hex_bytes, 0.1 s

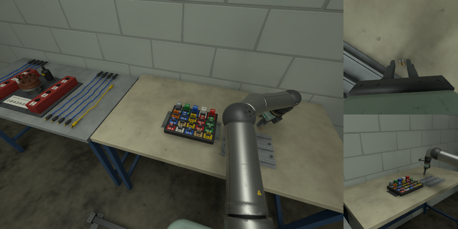R 503 658 575, -8 98 20, 92 -1 38, 31. Base. Camera 689, 0 71 70, 100 0 0

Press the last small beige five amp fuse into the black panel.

8027EF7D37AD75FA20B87800800800
